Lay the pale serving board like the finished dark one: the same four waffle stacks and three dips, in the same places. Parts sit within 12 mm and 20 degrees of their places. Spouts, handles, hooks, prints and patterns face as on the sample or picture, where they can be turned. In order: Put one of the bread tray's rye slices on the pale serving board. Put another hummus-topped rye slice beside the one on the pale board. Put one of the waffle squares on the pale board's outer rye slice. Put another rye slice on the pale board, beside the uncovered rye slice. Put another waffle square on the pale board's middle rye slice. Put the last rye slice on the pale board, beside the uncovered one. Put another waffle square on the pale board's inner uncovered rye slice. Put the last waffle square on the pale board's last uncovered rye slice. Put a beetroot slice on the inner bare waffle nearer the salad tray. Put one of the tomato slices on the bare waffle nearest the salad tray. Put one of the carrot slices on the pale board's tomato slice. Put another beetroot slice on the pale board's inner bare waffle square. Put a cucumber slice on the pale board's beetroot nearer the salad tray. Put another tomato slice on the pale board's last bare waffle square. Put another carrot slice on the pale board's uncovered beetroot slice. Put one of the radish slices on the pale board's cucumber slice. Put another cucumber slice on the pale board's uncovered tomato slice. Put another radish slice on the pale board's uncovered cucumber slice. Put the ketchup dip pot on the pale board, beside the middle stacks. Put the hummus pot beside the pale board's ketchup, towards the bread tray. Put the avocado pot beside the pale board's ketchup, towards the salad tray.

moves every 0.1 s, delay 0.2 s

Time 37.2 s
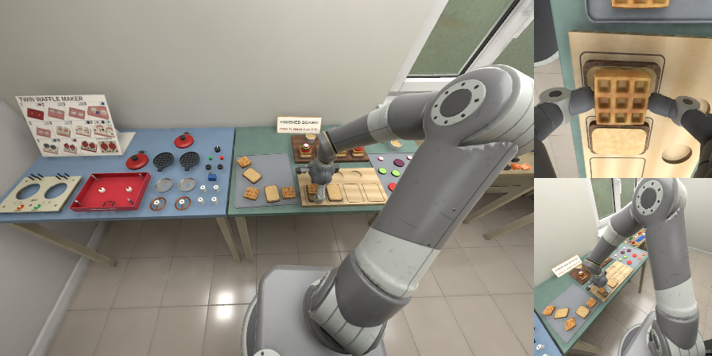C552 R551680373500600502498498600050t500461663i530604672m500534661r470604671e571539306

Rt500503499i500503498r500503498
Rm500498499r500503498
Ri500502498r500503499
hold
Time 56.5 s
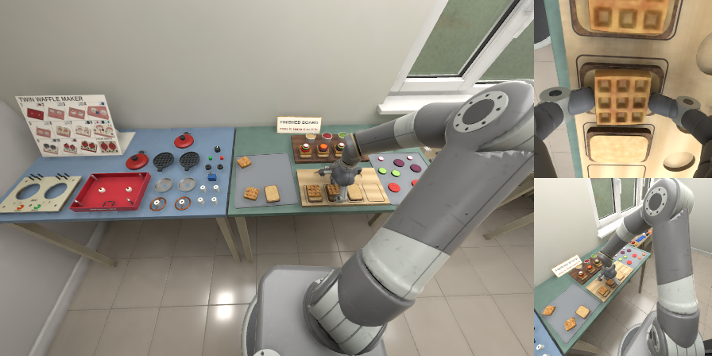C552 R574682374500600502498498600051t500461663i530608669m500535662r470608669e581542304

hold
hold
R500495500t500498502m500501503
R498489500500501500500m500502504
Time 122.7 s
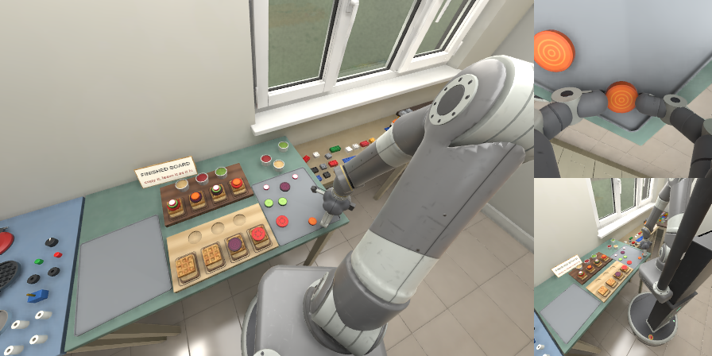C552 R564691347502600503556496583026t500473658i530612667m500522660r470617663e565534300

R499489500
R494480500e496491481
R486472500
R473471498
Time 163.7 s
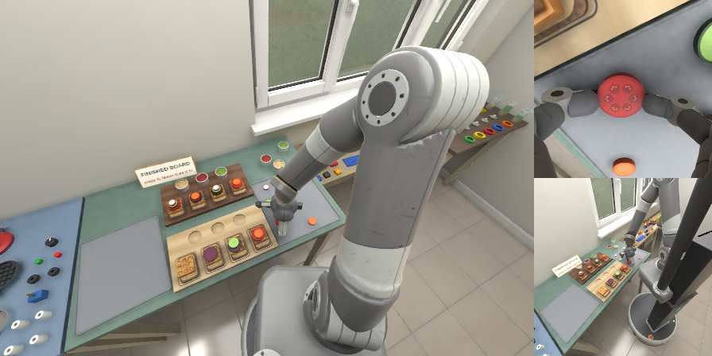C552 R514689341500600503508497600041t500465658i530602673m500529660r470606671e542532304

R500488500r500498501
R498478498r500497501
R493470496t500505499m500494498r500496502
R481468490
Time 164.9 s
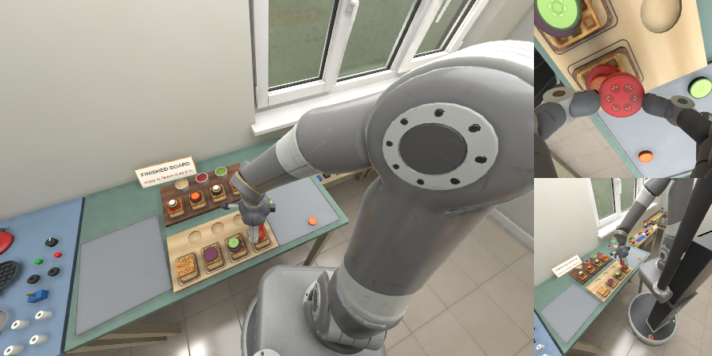C552 R487668327501600505509495600040t500466658i530599674m500529660r470599674e534523281

R455500476500501501500
R454500475
R454500475
R454500476
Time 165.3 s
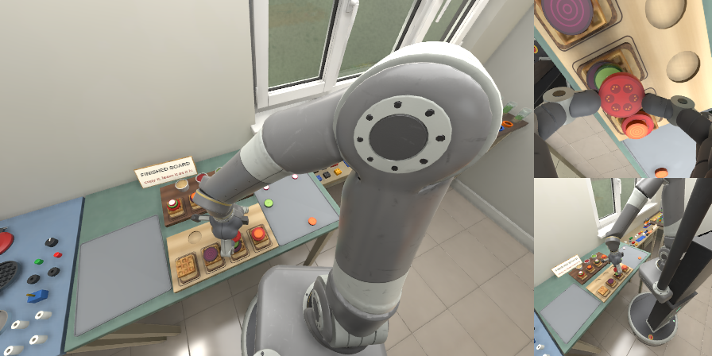C552 R464667315501600504510496599040t500466658i530599674m500529660r470599674e525526290

R455501476499501501500
R455503476
R456505477
R462509480
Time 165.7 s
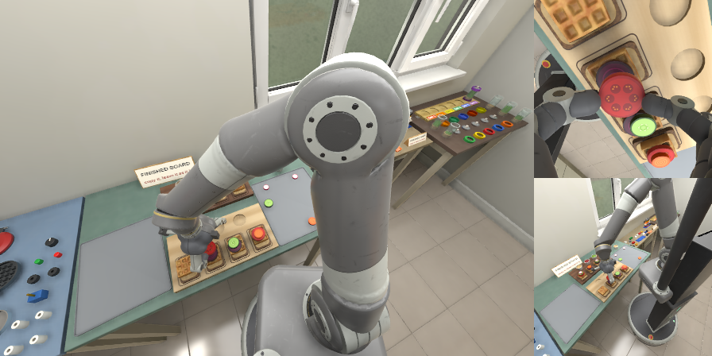C552 R446667305501600504511496599040t500466658i530599674m500529660r470599674e516530295

R472513484e473515510
R484513490e482512508
R493511497
R498506499
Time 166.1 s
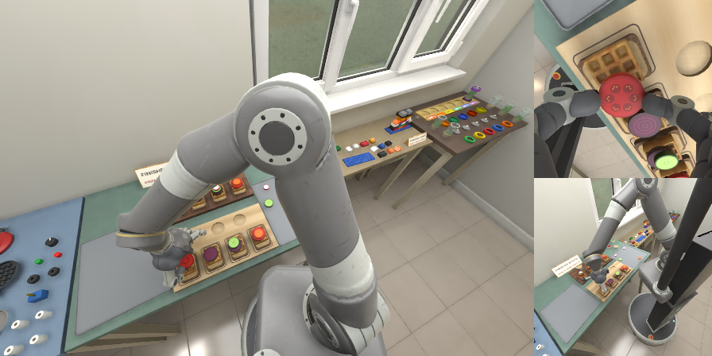C552 R429672296501600503511496599040t500466658i530599674m500529660r470599674e501538300

hold
hold
hold
hold
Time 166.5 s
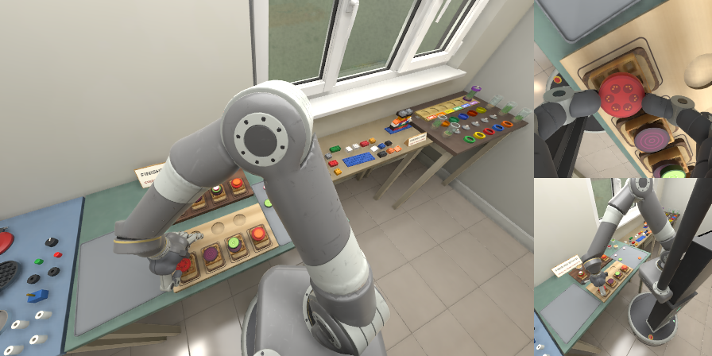C552 R427675296500600503511497599040t500466658i530599674m500529660r470599674e500539301

R501504500
R500508501t500502500i500501499r500501499
R500509501i500503498r500503498
R500507500i500505498m500495498r500504498
Ri500506497r500505497
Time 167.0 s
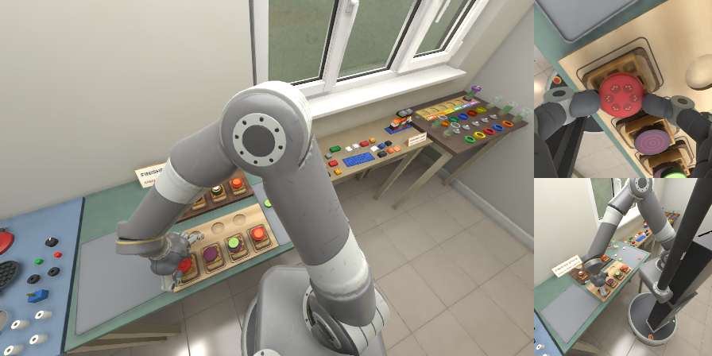C552 R427676296500600503511497599040t500466658i530599674m500529660r470599674e499539301

R500501500i500505497r500505497
Ri500504498r500505497
Ri500504498m500496499
Rt500502499i500502499m500497499
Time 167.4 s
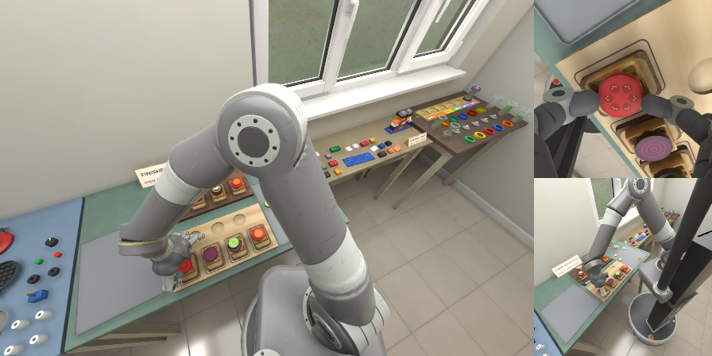C552 R427678296500600503511497599039t500465659i530605671m500528660r470605671e498540302

R501499500t500501500i500498501m500499500r500499501
R501498500t500499500m500501500r500498501
Rt500497500i500498501m500502500
R500498500t500496500m500504500
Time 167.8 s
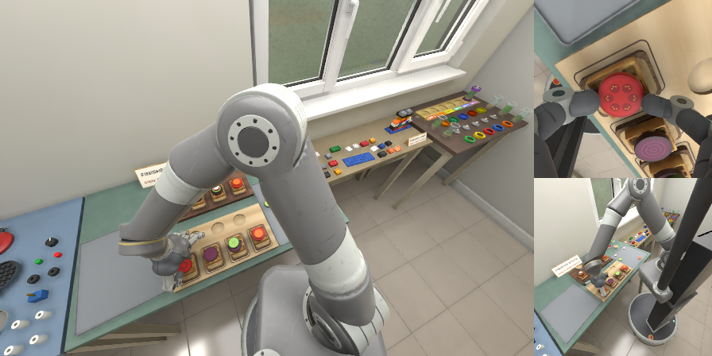C552 R428678296500600503511497599040t500465659i530607670m500528660r470607670e498540302

R500495500t500496501i500506496m500506501r500506496
R500492500t500498501i500512492r500512492
R500490499i500514490r500513491
R500490500t500501500i500512491r500511492
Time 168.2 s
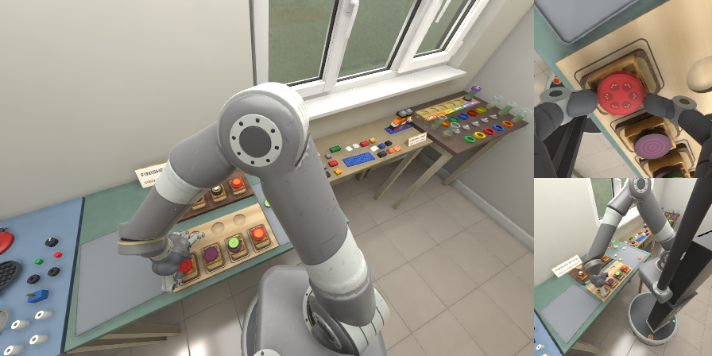C552 R428676296500600503511497599047t500462659i530608669m500533660r470608669e499539301

R500494500i500508493r500508494
R500498500i500506496r500506495
Rr500504497
Rr500503498
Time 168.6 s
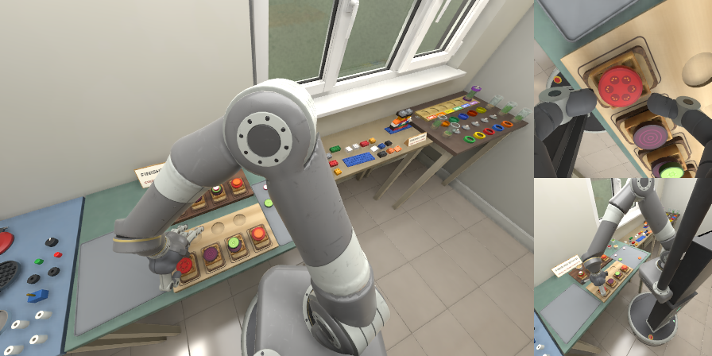C552 R427673296500600503511497599049t500462659i530622659m500534661r470621660e500538300

R501499501t500504498m500496499
R503496503500499500500t500505498
R507494506500497500500
R517495514500493500500t500503500m500497500
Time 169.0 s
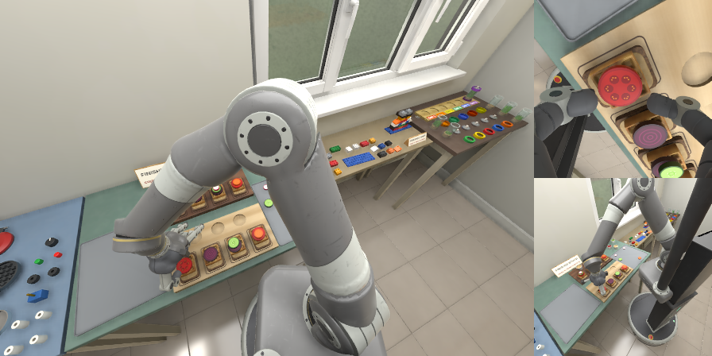C552 R428673296500600503511497599046t500464659i530624657m500533661r470625657e501538300

R526497522500489500500t500503500m500499500
R535498528500485500500t500504499i500497502m500496498r500498501
R541499531500483500500t500501500i500501500m500499500r500500499e533492505
R544499531500482500500r500501499e535492504
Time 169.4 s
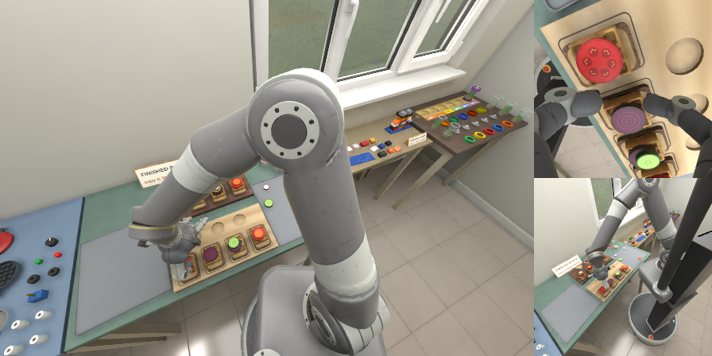C552 R436671303500600504498496600039t500468658i530624657m500530660r470625657e507535300

R545500530500482500500
R546500528500482499500
R547500527500482499500
R547500525500482500500
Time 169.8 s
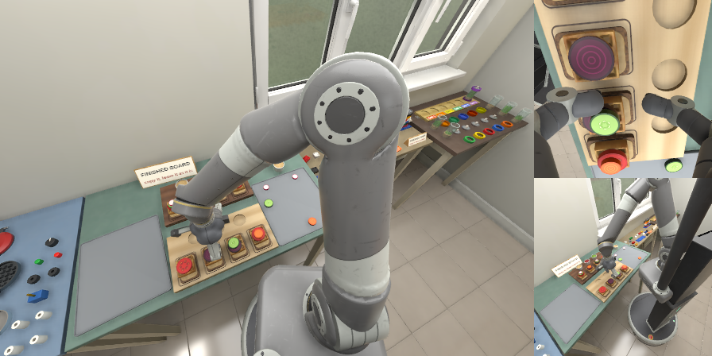C552 R456671317498600503471496596037t500469658i530625657m500529660r470625656e523531301

R547500522500483500500e524493485
R546500520500483499500e515492479
R546500519501482499500e514493481
R548500518501482499500e514493482
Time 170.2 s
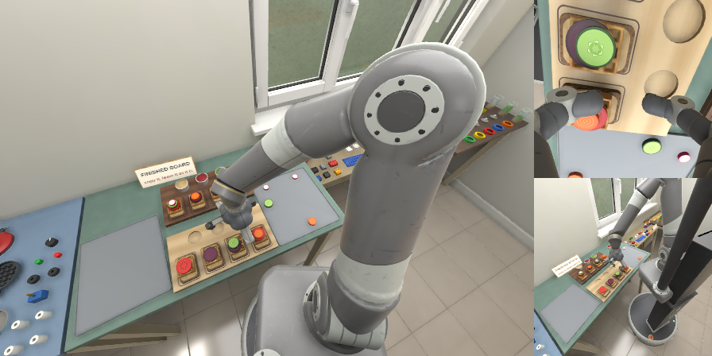C552 R476671327497600503446496584037t500469658i530625657m500529660r470625657e535528296

R550499517500482499500e514495484
R549499514500482499500
R549500513500481499500
R550500511500481500500
